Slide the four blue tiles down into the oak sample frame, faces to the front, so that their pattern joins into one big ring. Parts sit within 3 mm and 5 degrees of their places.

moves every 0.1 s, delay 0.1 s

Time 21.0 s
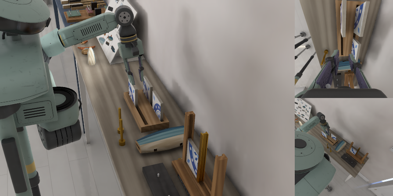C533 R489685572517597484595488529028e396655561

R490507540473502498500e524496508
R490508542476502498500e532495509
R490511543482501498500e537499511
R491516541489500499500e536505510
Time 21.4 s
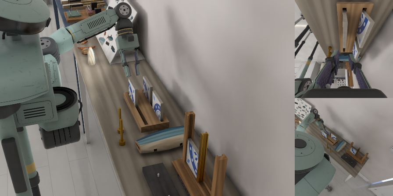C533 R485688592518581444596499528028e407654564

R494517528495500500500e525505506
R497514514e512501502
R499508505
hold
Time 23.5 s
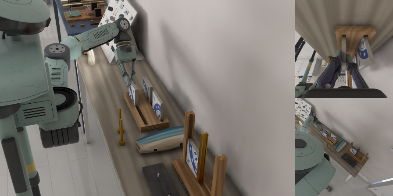C533 R483707602518577439596500528012e416662568

hold
hold
hold
hold
Re499507501
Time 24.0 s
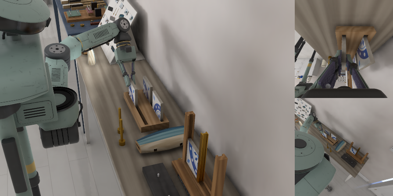C533 R483707602518577439596500528012e416662568

Re499514502
R500498500501500500500
R500494498505500501500
R501489496511500503500
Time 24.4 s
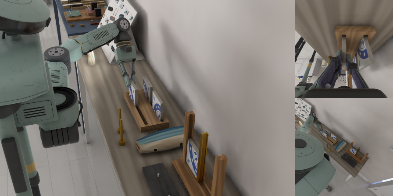C533 R483707602518577439596500528012e416665569

R502483493519500506500
R503479490526500508500
R504481487530500509500
R504486485531500509500e482463482
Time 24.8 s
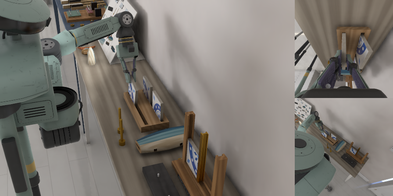C533 R483700599511592463596500528012e407653564

R505491484532500510500e488474486
R504496484531500510500e493490493
R505502485531500510500e500498499
R504506486530500510500e507498502
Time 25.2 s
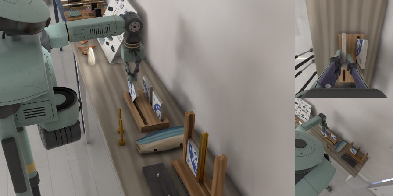C533 R485697592497599512596500528012e401642558

R504510486531500510500e516495504
R504514487530500509500e524500508
R504518488527500509500e531501510
R503517492521500507500
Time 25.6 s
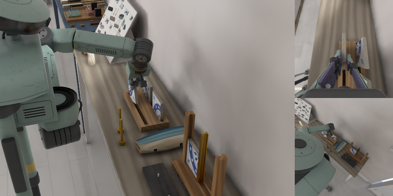C533 R487700587485585551596500528012e407641560

R502513495514500505500
R501508497507500503500
R500504498503500501500
hold
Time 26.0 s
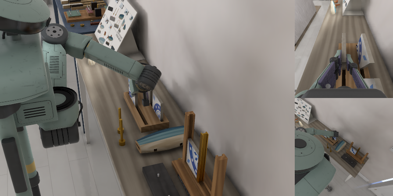C533 R488707584479566572596500528012e418641563

R500500500
hold
R500500500500500500516
hold
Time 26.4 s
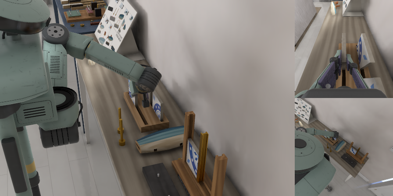C533 R488707584478564574596500528012e418641563

hold
hold
hold
hold
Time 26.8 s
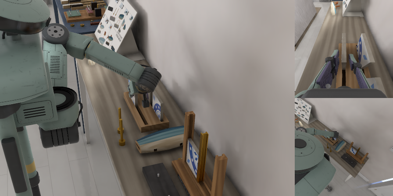C533 R488707584479564574596500528028e418641563

R500500501499500500500
R499499504494500498500
R497497507489500496500
R496496508483500495500
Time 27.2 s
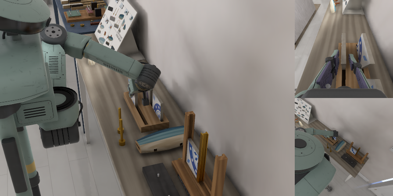C533 R488707585480569570596500528028e416641562

R498497508478500493500
R498497508476500492500
R498497508476500492500e479520500
R498497507477500493500e486522502
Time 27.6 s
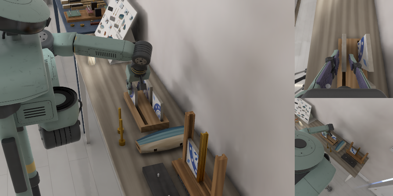C533 R486705589487589543596500528028e405645561

R498497507477500493494
R498497507477500493500
R498497507480500494500
R498496507486500496500
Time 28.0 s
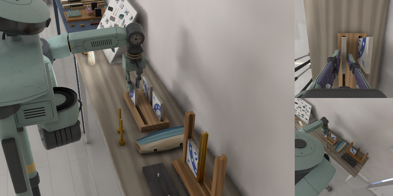C533 R486704591496599515596500528022e401654562

R498497505492500498478
R499499503497500499500
hold
R500500500
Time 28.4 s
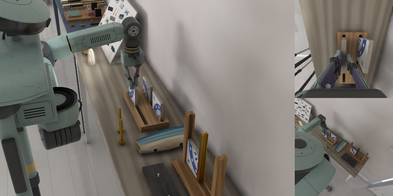C533 R485703593500600500596500528012e401657563

hold
hold
hold
hold
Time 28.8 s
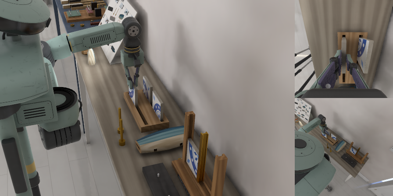C533 R485703593500600500596500528012e401657563

hold
hold
R500490500
R500477500
R500458499
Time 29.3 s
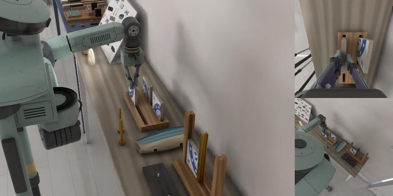C533 R485703593500600500596500528012e401657563

R501442496501500500500
R504434488503500499500
R508435478506500497500
R513442465508500495500e500473489
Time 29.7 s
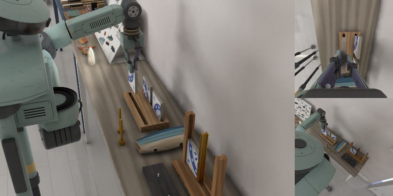C533 R485683592500600501596499528012e404646561

R515451454510500494500e500485494
R518462446509500493500e504495499
R520471441507500492500e509498502
R522479436505500492500e515498504
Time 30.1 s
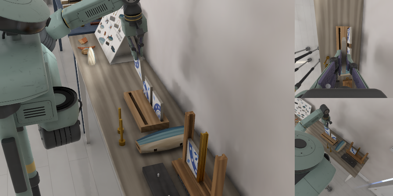C533 R491660576508599515595488527012e405638558

R522485435502501492500e522500507
R522491433499501493500e530500508
R522494434497501494500e537499507
R522495432495501496500e543495505
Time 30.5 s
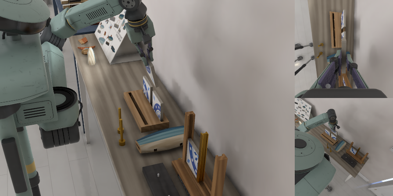C533 R501651544521596520593474526012e414637560

R522496431493501498500e544488499
R522496431492501500500e547484494
R523496431491501502500e549482489
R523496432491501504500
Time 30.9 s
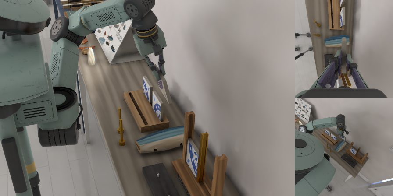C533 R509649515524596512593473527012e433631559

R524496432492501506500e557480477
R525496434494500509500e565485472
R529497434495500511500e570489464
R533498437497500510500e571496458
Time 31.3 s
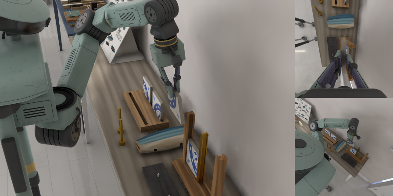C533 R519647486514599502595486528012e458623549

R537498441499500508500e569502453
R540499452500500505500e557504454
R540500465500500502500e541504461
R532501480
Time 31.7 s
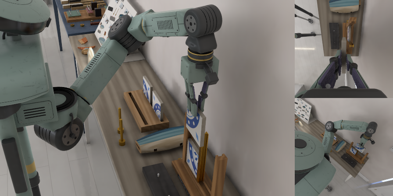C533 R531646463501600500596499528012e486622528

R523501491
R512501498
hold
R501500501
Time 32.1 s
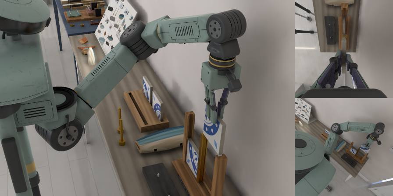C533 R543646455500600500596500528012e493623520

hold
hold
hold
R500500501500500501500
R500501501
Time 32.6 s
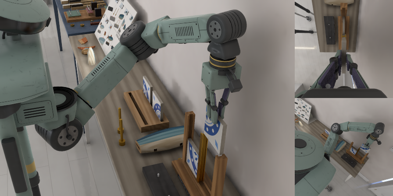C533 R544647455500600500596500528012e493623520

R500504501
R500507500
hold
hold
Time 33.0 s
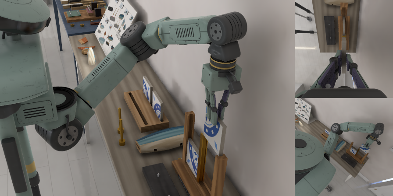C533 R544648456500600500596500528012e493624521

R500499500499500500500
hold
R500501500500500500500
R499508500
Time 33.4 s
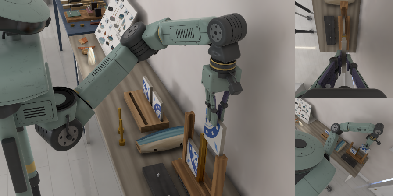C533 R544649456499600499596501529012e493624522

R499518500
R500533500
R501546500
R500551501
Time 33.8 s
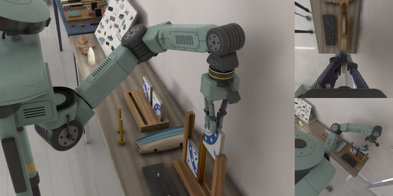C533 R544658456500600500596500528012e494627524

R500551500
R500551500
R500549500
R500541500
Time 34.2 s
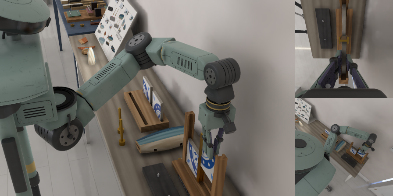C533 R544680456499600500596501528012e496637530

R500532500
R500521500
R499512500
R500505500
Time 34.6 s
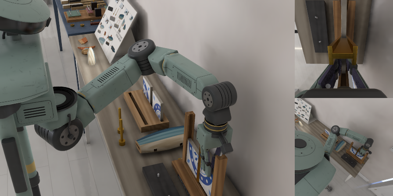C533 R544695456499600500596501529012e498643533

hold
hold
R500501501500500500516
hold
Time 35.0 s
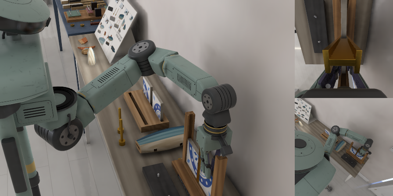C533 R544696456499600499596501529012e498644533

R500501500
hold
hold
hold
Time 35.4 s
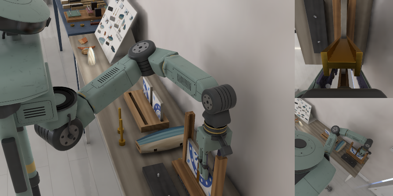C533 R544697456499600499596501529028e498644533

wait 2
R500491500
R497480500
R481470498
R465466498500500498500
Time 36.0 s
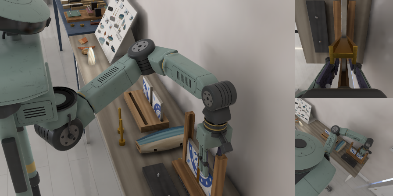C533 R544694456499600500596501529028e497642533

R453473506499500495500
R450483518499500492500e465500533
R459491538499500489500e455513544
R472496555500500488500
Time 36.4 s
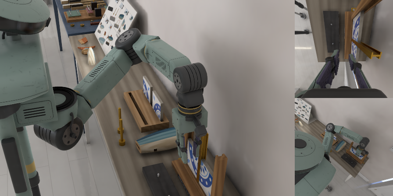C533 R525681459507600499596493529028e486637541

R480498564502500489500
R485499566505500491500
R488500567507499494500e438517527
R490500568507499497500e430503518
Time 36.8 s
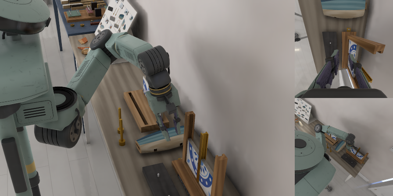C533 R517680481523597500593478528028e461646560

R491500567507499500500e437500510
R491501567506499503500e441497504
R492503568504499506500e452501501
R492503568502499508500e462499498
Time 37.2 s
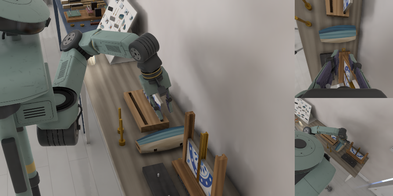C533 R512680513526596510592472527028e434648566

R493505567499499510500e472498497
R494508566497500512500e482498498
R495513566494500512500e490495497
R496518562493500511500e497498499
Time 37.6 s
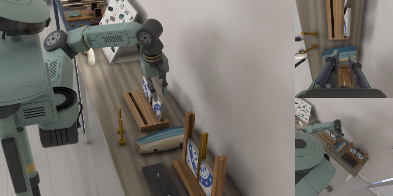C533 R510682542512599508595486528028e421648566

R499524552495500507500e502509503
R502529539498500504500e505517506
R504527523e504515505
R504520510
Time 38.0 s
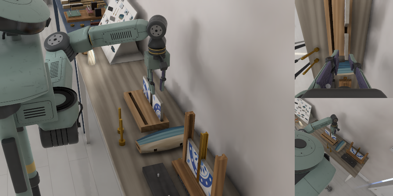C533 R509692564500600500596500528028e421651567

R503511502
hold
R500500500500500500500
R500500500
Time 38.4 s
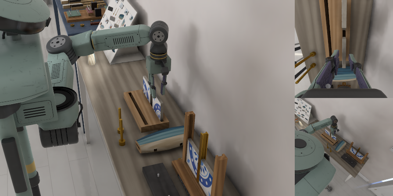C533 R510697567500600500596500528028e422654567

R500501500
R500506500
R500512500500500500494
R500517500
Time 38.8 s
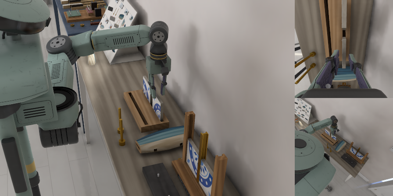C533 R510698567500600500596500528028e422654567

R500518500
R500514500
R500509500
R500504500
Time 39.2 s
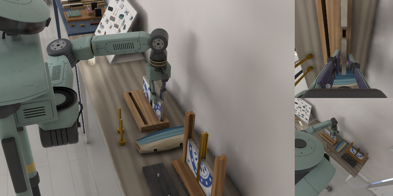C533 R510705567500600500596500528022e421658568

hold
hold
R500500500500500499478
hold
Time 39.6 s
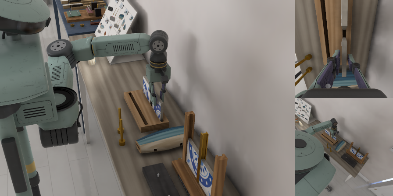C533 R510706567500600500596500528022e421658568

hold
hold
hold
hold
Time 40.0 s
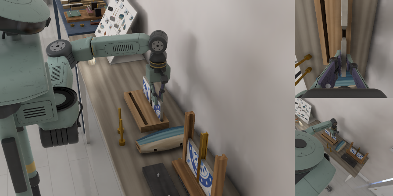C533 R510706567500600500596500528012e420659568

hold
hold
hold
hold
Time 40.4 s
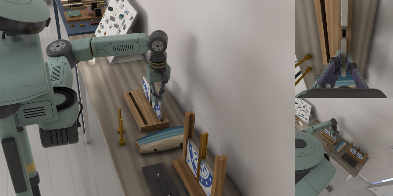C533 R510706567500600500596500528012e421659568

R500490500
R500478500
R500460500
R500444498501500500500
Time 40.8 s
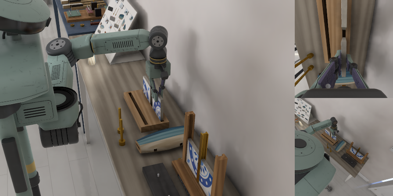C533 R510700567500600500596500528012e421656568

R502436494504500497500
R503434488507500493500
R504440480510500490500
R506444472511500488500e495477489
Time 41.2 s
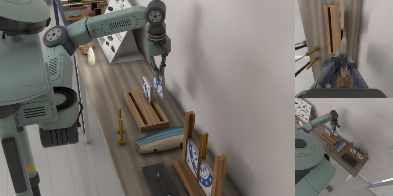C533 R511672563508599507596491528012e422644564

R508450461509500489500e505487495
R509457453505500490500e516492498
R511467446501500493500e524491498
R511475440497501496500e529488496
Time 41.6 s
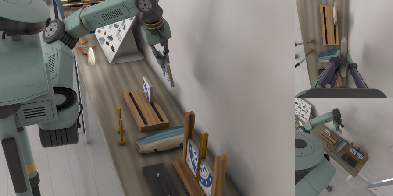C533 R514652545524595519592472526012e423636561

R511483436494501500500e537488495
R512489433492501503500e540485491
R513495434491501507500e546484486
R515498434491501511500e552483481
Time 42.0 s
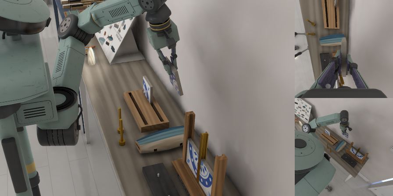C533 R519645517522597510593476527012e438630558

R519501437492500513500
R524504440494500514500e560489472
R528507449497500510500e560500473
R531509459498500506500
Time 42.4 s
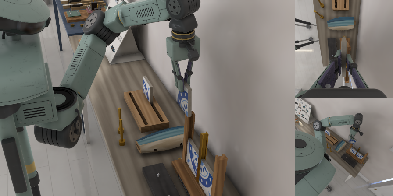C533 R527646491503600501596497528012e461623547

R524508476
R516506488
R509503496
hold
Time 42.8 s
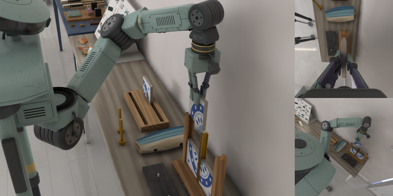C533 R536649481500600500596500528012e476624539

hold
hold
R499501500
R499503500500500501500
R499505501
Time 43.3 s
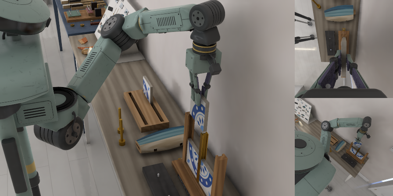C533 R536650481500600500596500528012e477624539

R500506500
R500504500
hold
hold
